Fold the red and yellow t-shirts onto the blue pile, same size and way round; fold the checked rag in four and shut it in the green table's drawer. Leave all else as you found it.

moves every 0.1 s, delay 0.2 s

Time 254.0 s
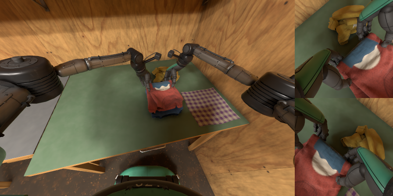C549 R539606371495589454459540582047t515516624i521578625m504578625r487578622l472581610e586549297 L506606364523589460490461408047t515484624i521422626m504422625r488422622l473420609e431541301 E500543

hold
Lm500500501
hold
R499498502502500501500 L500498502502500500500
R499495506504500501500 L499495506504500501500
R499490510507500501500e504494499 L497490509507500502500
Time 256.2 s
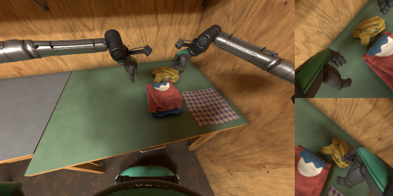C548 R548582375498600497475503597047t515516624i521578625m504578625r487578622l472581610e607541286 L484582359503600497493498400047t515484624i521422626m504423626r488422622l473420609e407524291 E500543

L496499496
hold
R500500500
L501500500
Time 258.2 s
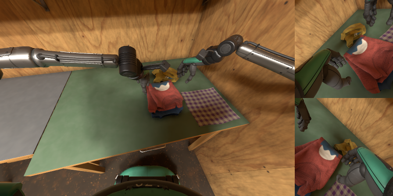C549 R551584356490599494451500587039t515520624i521574625m504574626r487575622l472577610e619542271 L503585340511599499488500401039t515480624i521426625m504426626r488425622l473423609e412525294 E500543

R499512477 L524512483
R498515477 L522513485
R497517478 L520515486
R497516482 L515513490
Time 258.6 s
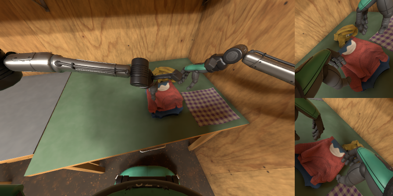C549 R551588347487599492442499581039t515520624i521574625m504574626r487575622l472577610e623542265 L513590334514599498488500401039t515480624i521426625m504426625r488425622l473423609e419527297 E500543

R498512487 L511509493
R498506493 L506505496
R499502497
hold
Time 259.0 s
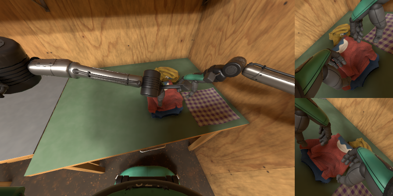C549 R550594340487599492442499581039t515520624i521574625m504574626r487575622l472577610e625543260 L520595329514599498488500401039t515480624i521426625m504426625r488425622l473423609e425531300 E500543

hold
R499502500 L500502501
R498504500 L501506502
R496508500 L502510503
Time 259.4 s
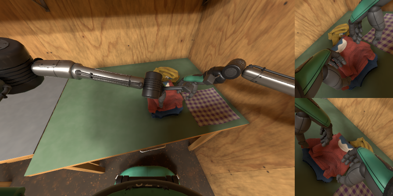C548 R550595339487599492442500581039t515520624i521574625m504574626r487575622l472577610e625543259 L520596329515599498488500401039t515480624i521426625m504426625r488425622l473423609e426531300 E500543

R496510500 L503512504
R497513499 L502514503
R498514499 L501515501e504505501
R499515500 L500515500
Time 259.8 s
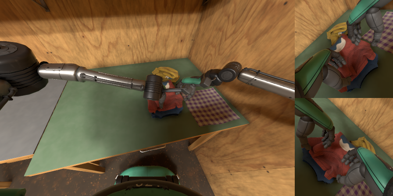C549 R549598339487599491442500581039t515520624i521574625m504574626r487575622l472577610e625544260 L521600330514599498488500401039t515480624i521426625m504426625r488425622l473423609e427533301 E500543

R500514500 L500514500
R500511500 L500512500
R500508500 L500509500
hold
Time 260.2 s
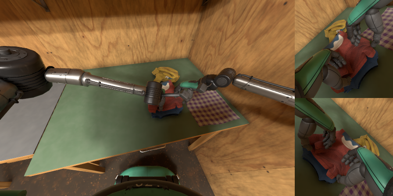C548 R548605339487599491442500581039t515520624i521574625m504574626r487575622l472577610e624546261 L521606331514599498487500401039t515480624i521426625m504426625r488425622l473423609e428536301 E500543

L500502499
Lm500500501r499500500
hold
Rt500503500i500497500m500496499r500497500l501498500 Lt500498500i500502500m500502500r500503500l500503500
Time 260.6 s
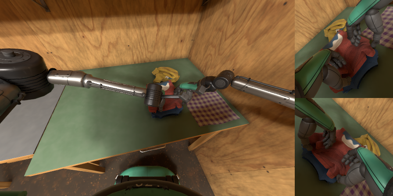C548 R548606339487599492442499581039t515520624i521574625m504574626r487575622l472577610e624546261 L522608331514599498487500401039t515480624i521426625m504426625r488425622l473423609e429537301 E500543

R500500500t500505500i500495500m500494499r500494500l501496500 Lt500496500i500504500m500505500r500505500l500505500
Ri500495500 Ll500505500
Rt500505500i500495500m500495500r500494500l500496500 Lt500497500i500504500m500505500r500505500l500505500
Rt500504500i500495500m500496500r500494500l500496500 Lt500497500i500504500m500505500r500505500l500505500
Rt500504500i500495500m500496500r500494500l500496500 Li500504500m500505500r500505500l500505500
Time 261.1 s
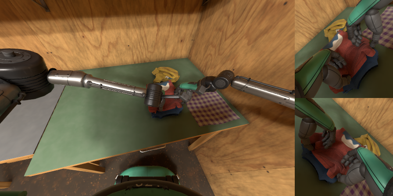C548 R548606339487599492442500581030t515524624i521570625m504569625r487570622l473573610e624546261 L522608331514599499487500401032t515477624i521429625m504430625r488428621l473427609e429537301 E500543

Rt499504500i500495500m500495500r500494500l500495500 Lt499497500i500504500m500505500r500505500l500505500
Rt499504500i500495500r500494500l500495500 Lt499497500i500504500m500505500r500505500l500505500
Rt500504500i500495500m500495500r500494500l500495500 Lt500497500i500504500m500505500r500505500l500505500
Rt500505500i500495500m500495500r500494500l500494500 Lt500497500i500504500m500505500r500506500l500505500
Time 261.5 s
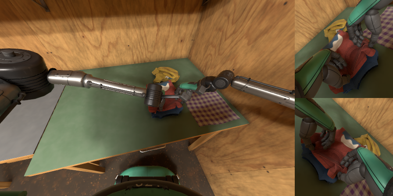C548 R548606339487599491442500581020t515529625i521564625m504564625r487563622l473568610e624546261 L522608331514599499487500401025t515474624i521434625m504435625r488432622l473433609e429537301 E500543

Rt500505500i500494500m500495500r500494500l500494500 Lt500497500i500504500m500506499r500506500l500505500
Rt500505500i500494500m500495500r500494499l500494500 Lt500496500i500504500m500506499r500506500l500505500
Rt500506500i500494500m500494500r500494499l500494500 Lt500496500i500504500m500506499r500506499l500505500
Rt499506499i500493499m500494499r500494500l500494500 Lt500496500i500504500m500505500r500507499l500505500
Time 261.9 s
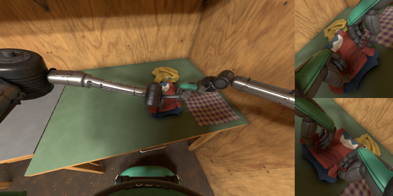C548 R548606339487599491442500581010t515533625i521558626m504559626r487555622l472561610e624546261 L522608331514599499487500401016t515471624i521439625m504440626r487437622l473440609e429537301 E500543

Rt499507499i500493498m500494499l500494500 Lt500496500i500504500m500504500r500506499l500505500
Rt499508499i500493498m500493499l500494499 Lt500496500i500505500m500505500r500505500l500505500
Rt499504499 Lt500495500i500505500m500505500r500505500l500505500
Rt499506498i500498499 Lt500495500i500505500m500506500r500505500
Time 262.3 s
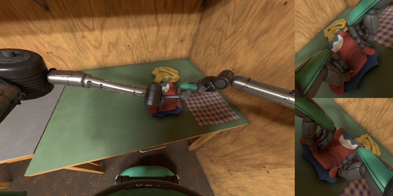C548 R548606339487599492442500581003t516536625i521553626m504555626r487548622l472554610e624546261 L522608331514599498487500401007t515467624i521443625m504445625r487444621l473446609e429537301 E500543

Rt501519494i499492497m500494497 Lt499494500i500505500m500506500r500505500
Rt502531488i498486494m500492495 Lt499494500i500506499m500502499r500505500
Rt503538483i498481492m501489494 Lt500492499r500504500
Lt500490497i499505498m500505498
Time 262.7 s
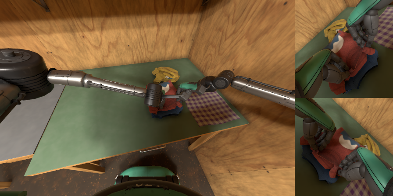C548 R548606339487599492442500581002t516536626i522552626m504552627r487547622l472550609e624546261 L522607331514599498487500401000t515463625i521448626m504449627r487449622l473451609e429537301 E500543

Ri499480491 Lt502480492i499511496m501508497
Lt503469485i498517492m501511495
Lt504466483i497519491m501510495
Lt504466484i497518492m501510495
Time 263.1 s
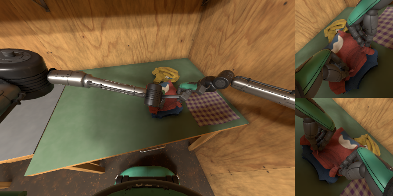C548 R548606339487599492442500581000t515538626i519553626m504553627r487547622l472550609e624546261 L522608331514599498487500401000t515462625i522449626m504451626r487452622l473451609e429537301 E500543

Rm500488493
Li497516492
hold
hold
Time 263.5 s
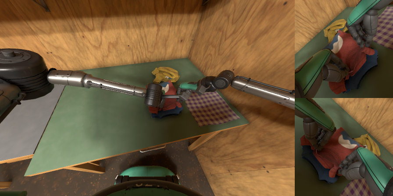C548 R548606339487599492442499581000t516538626i521553626m504554627r487547622l472550609e624546261 L522608331515599498487500401000t514458624i522453625m502451626r487453622l473451609e429537301 E500543

R500498500 L499501499
R500497499m502488494 L498499499
R500495499 L498496499
R499494498 L498494499500500500500
R499492498 L499492498t505469484
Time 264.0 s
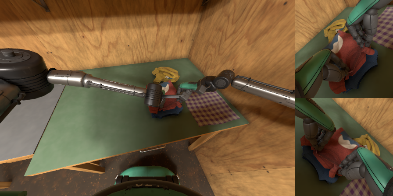C548 R548606339487599491442500581000t516538626i521553626m503553627r487547622l472550609e624546261 L522607331515599498487500401000t514458624i522452625m502451626r487453622l473451609e428537301 E500543

R499492498 L499491498
R499492498e501494500 L499491499t505471485
R499493497 L499492499
R499494498 L499494499
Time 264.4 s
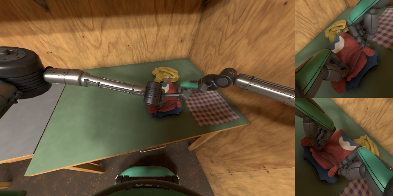C548 R548603338487599492442499581000t516538626i521553626m505554627r487547622l472550609e625545260 L521604330515599498487500401000t514456624i522452625m501450627r487453622l473451609e427536301 E500543

R499496498 L499496499
R500497499
L500499500
hold
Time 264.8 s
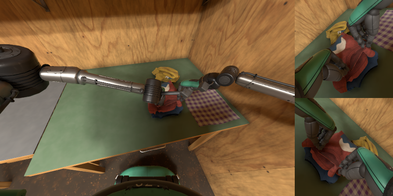C548 R548600337487599492442499581000t516538626i521553626m505554627r487547622l472550609e625544260 L521602330515599498487500401000t513455623i522452625m501450627r487453622l473451609e427534301 E500543

R500500500
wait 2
R499500498500501500500 L498500498500501500500
R497500496500503500500 L496500497500503500500
R496501494500504500500 L494500496500504500500
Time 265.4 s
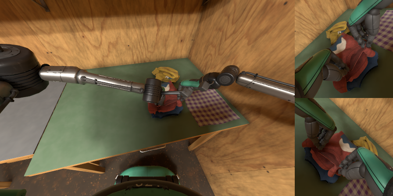C548 R548600337487599492442499581000t516538626i521553626m505554627r487547622l472550609e625544260 L521602330515599498487500401000t513454623i522452625m501450627r487453622l473451609e427534301 E500543

R495501494500505500500 L493500496500505500500e490495497
R495502494500505500500 L493501495500505500500
R496504494500505500500 L494502496500505500500
R498506495 L495504496
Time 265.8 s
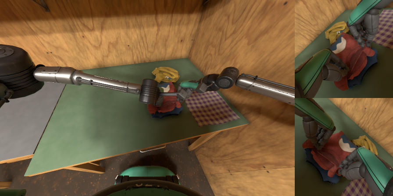C549 R546601335487599492446499584001t516538626i521553626m505554627r487547622l472550609e625544259 L519602328514599497482500402000t513454623i522452625m501450627r487453622l473451609e424534300 E500543

R499507496 L496506497
R499507498 L498507498
R499508498 L499507498
R499508499 L499507499
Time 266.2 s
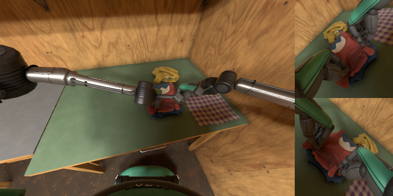C549 R545603333486599493450499587001t516538626i521553626m505554627r487547622l472550609e626544258 L516603327514599497478500403000t513454623i522452625m501450627r487453622l473451609e421534299 E500543

R500506499 L499506499
R500503500
R500501500
hold
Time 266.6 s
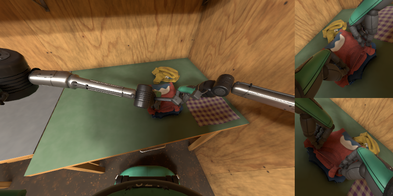C549 R545606333486599493450499587001t516538626i521553626m505554627r487547622l472550609e625545258 L516606326514599497478500403000t513454623i522452625m501450627r487453622l473451609e421535299 E500543

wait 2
R500500499t503532485i498483493m500490495r500502500l500501501 L500501498t505477488i498514493m503509494r500498500l499498500
R501499497t501515493i500498498m500500497r500510501l498508501 L500500497t503494496i499501498m502499497r500490501l498491501
R501499495t500494498i500511499m500509498r500515500l499517501 L500500495t502514501i500487501m502484501r500485500l498483501
R501499494t499486499i499515500m500514499r500515500l501519500 L500500494t502521502i501483500m502484499r500484500l500483500
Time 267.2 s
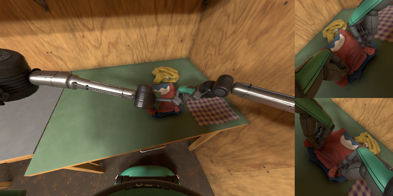C549 R545606333486599493450499587001t516538626i522553626m504554627r487548622l472550609e625545258 L516606326514599497478500402000t513454623i520450625m501449627r487452622l472450609e421535299 E500543

R502500494t499483500i499516499m500513499r501509499 L501500493t502522502m502484499r501490499
R502500493t499489501i500508500m500508500r500508500 L501500493t500512501i500490500m502489498r500491500l501493499
R502500493499501500500t500497500m500502500 L502499493t500504500i500496500m502492499r500495500l501496500
R502500492t500501500i500499500r500504500 L501499493i500499500m500498500
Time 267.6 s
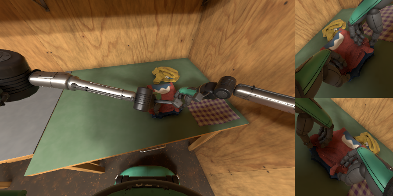C549 R546606330486599493450499587029t515525624i521569625m504568625r488565622l472570610e626545257 L516606323514599497478500402027t515474624i521433626m504432625r488435621l472432610e421536298 E500543

R502500493l500501500 L501500493t500499500m499503501
R502500492 L501500493
R501499492 L502500493e502497501
R502499493 L502499493m500502500
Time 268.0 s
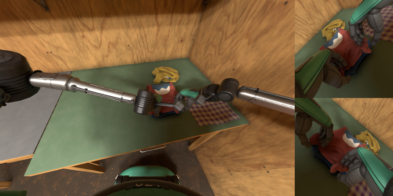C549 R546606327486599492451500587030t515525624i521569625m504570625r488569622l472571610e627544254 L517606321514599497478500402031t515476624i521431626m504429625r487431622l472428610e421536299 E500543

R502499493 L501498493m500501500
R502499493m500499500 L501498492
R502498493 L501498493
R502498494 L501498494
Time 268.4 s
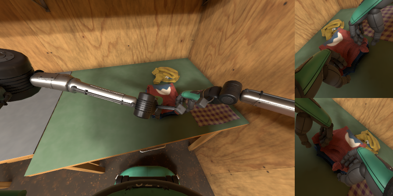C548 R547606324486599492451500587030t515525624i521569625m504570625r488570622l472571610e628543252 L517606318514599497478500402029t515475624i521431626m504431625r487431622l472428610e422536299 E500543

R501498495 L501498495
R501498496 L501498496
hold
L500499499
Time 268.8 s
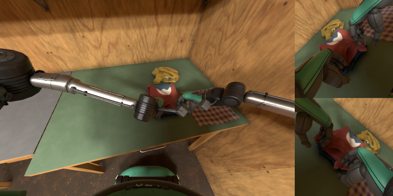C548 R548605322486599492451500587029t515525624i521569625m504569625r488570622l472571610e629542250 L518605316514599497478500402029t515475624i521431626m504431625r487431622l472428610e422536299 E500543

hold
hold
R500494500 L499493500
R501487501 L499486501
R502480502 L497479501
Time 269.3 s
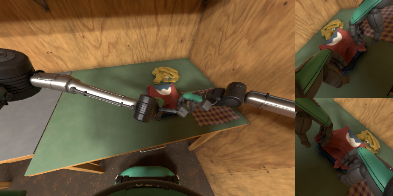C548 R548605322486599492451500587029t515525624i521569625m504569625r488570622l472571610e629541249 L518605315514599497478500402029t515475624i521431626m504431625r487431622l472428610e422536299 E500543

R502477504501500499500 L495477502e494485497
R503476506501503498500 L493476504500499502500
R503475509501506497500 L491477506500497503500
R503476514501508496500 L487479508500496504500
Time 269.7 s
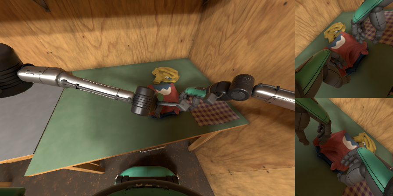C548 R549597323487599493451500587029t515525624i521569625m504569625r488570622l472571610e629540248 L516597316514599497478500402029t515475624i521431626m504431625r487431622l472428610e420532298 E500543

R502477518501508496500 L484480511501496504500
R502478522501507496500 L481482513501497504500
R502479525502507496500 L478483516501496504500
R502481529502508496500 L474485518500496504500e484488490
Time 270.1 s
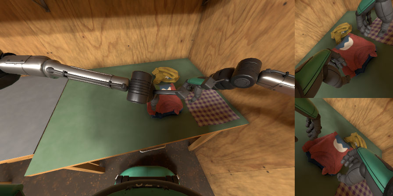C548 R550587329491600496461501592029t515525624i521569625m504569625r488570622l472571610e628539252 L511588320509600498483500401029t515475624i521431626m504431625r487431622l472428610e417526297 E500543

R502482532502508496500e489499527 L472487520500496504500
R502485534501507496500e488498527 L470490521501497504500
R502487534501506497500 L471493520501497504500
R501491529501505498500 L475495517500497503500
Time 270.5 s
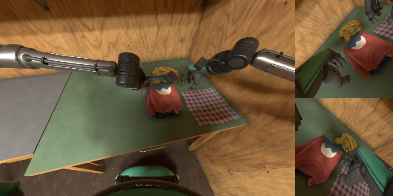C549 R551579341496600499471500596029t515525624i521569625m504569625r488570622l472571610e625539261 L500582327504600499489500401029t515475624i521431626m504431625r487431622l472428610e411522293 E500543

R501494521502504498500 L481499513500498502500
R501497512 L490499507
R501498504501501499500
hold
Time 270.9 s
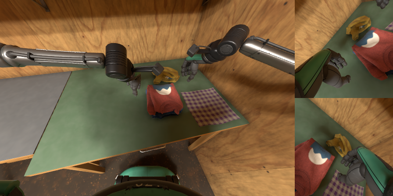C548 R552576352499600500478500597029t515525624i521569625m504569625r488570622l472571610e620539270 L490581334500600500492500400029t515475624i521431626m504431625r487431622l472428610e405521289 E500543

R500500499
L500500500
hold
hold
L500501500
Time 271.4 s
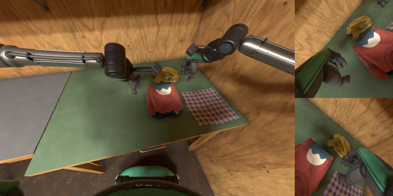C548 R552576353500600500478500598029t515525624i521569625m504569625r488570622l472571610e619540271 L490581334500600500492500400029t515475624i521431626m504431625r487431622l472428610e404522288 E500543

R500501500
hold
hold
hold
R500499499 L501504496500497500500t500505500i500495500m500495500r500495500l500495500
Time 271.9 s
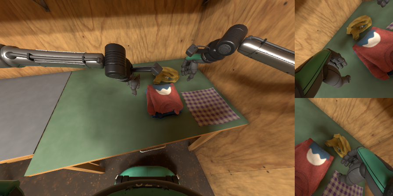C548 R552576353500600500478500598029t515525624i521569625m504569625r488570622l472571610e619540271 L490581334500600500492500400029t515475624i521431626m504431625r487431622l472428610e404522288 E500543

L501509493500494500500t500506500i500494500m500494500r500494500l500494500
L503515489500491500500
L503520488500488501500
L504524487500486501500m500499500r500499500
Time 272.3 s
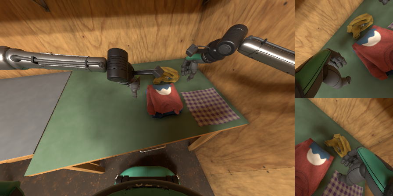C548 R552576353500600500478500598029t515525624i521569625m504569625r488570622l472571610e620540271 L490583332500600500497500400038t515480624i521426626m504426625r487426622l472424610e405522289 E500543

L504526487500485500500e518509512
L505528488500485500500e521511513
L505529489500486500500e521514512
L505531490500490500500e518517510
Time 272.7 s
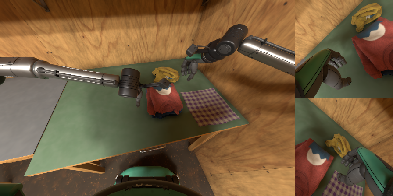C548 R552576353500600500478500598029t515525624i521569625m504569625r488570622l472571610e619540271 L492594327500600500517500402041t515481624i521425626m504425625r487425622l472423610e411526294 E500543

L506530493500494500500
L507528495
L510521499
L512513501
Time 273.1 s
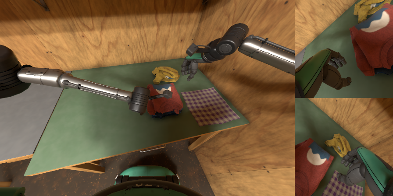C549 R552576353500600500478500598029t515525624i521569625m504569625r488570622l472571610e620539271 L494606323500600500530500405041t515481624i521425626m504425625r487424622l472423610e419532298 E500543

L514506502
L510501501
hold
hold
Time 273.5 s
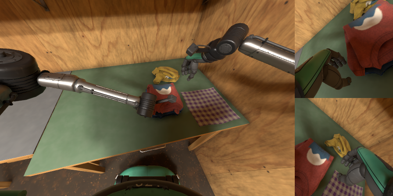C549 R552576353500600500478500598029t515525624i521569625m504569625r488570622l472571610e619539271 L499611324500600500530500405041t515481624i521425626m504425625r487424622l472423610e424536300 E500543

hold
hold
L502500501
L504500501
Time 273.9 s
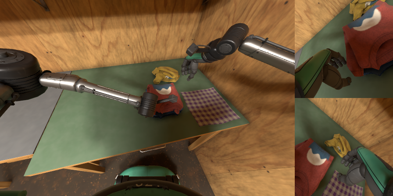C549 R552576353500600500478500598029t515525624i521569625m504569625r488570622l472571610e620539271 L499611324500600500530500405041t515481624i521425626m504425625r487424622l472423610e425537300 E500543

L507500501
L508500502
L509500502
L510499502e511497503
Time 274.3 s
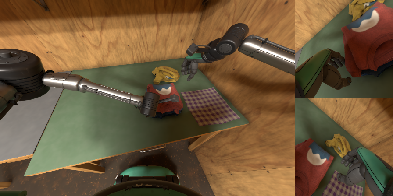C549 R552576353500600500478500598029t515525624i521569625m504569625r488570622l472571610e620540271 L501611324500600500530500405041t515481624i521425626m504425625r487424622l472423610e427537300 E500543

L511499502e512498503
L511499502
L510500502
L509500502
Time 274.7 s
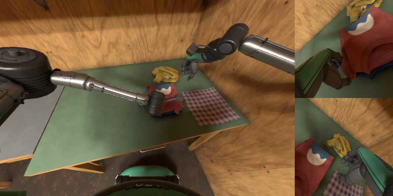C549 R552576353500600500478500598029t515525624i521569625m504569625r488570622l472571610e620540271 L506611325500600500530500405041t515481624i521425626m504425625r487424622l472423610e431537302 E500543

L507500502
L505500501
L503500500
Li500499500
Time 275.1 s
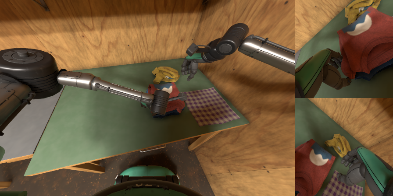C549 R552576353500600500478500598029t515525624i521569625m504569625r488570622l472571610e620540271 L509611326500600500530500405041t515481624i521425626m504425625r487424622l472423610e434538302 E500543

hold
hold
L494499499
L487497498
L482495498
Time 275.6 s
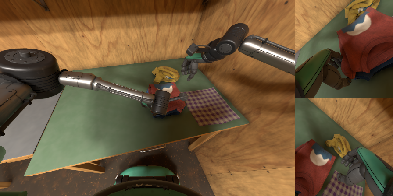C549 R552576353500600500478500598029t515525624i521569625m504569625r488570622l472571610e620540271 L509611326500600500530500405041t515481624i521425626m504425625r487424622l472423610e435538302 E500543

L480491499
L480484502e479487494
L481477507e481483494
L484474511
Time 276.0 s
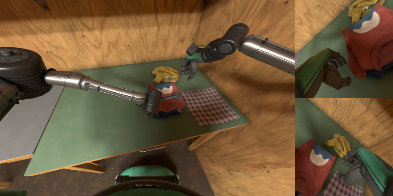C549 R552576353500600500478500598029t515525624i521569625m504569625r488570622l472571610e620540271 L502608326500600500530500405041t515481624i521425626m504425625r487424622l472423610e428536301 E500543

L486474514500501501500
L487474516500504500500
L487477517500507500500
L488479518500509500500
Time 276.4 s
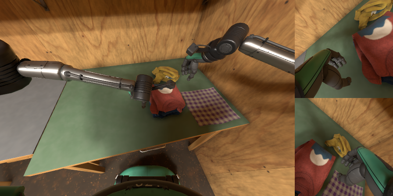C549 R552576353500600500478500598029t515525624i521569625m504569625r488570622l472571610e620539271 L495598330500600500529500404041t515481624i521425626m504425625r487424622l472423610e420530298 E500543

L488479520500509500500
L489480522500509500500e484488490
L489481524500509500500
L490483524500508500500
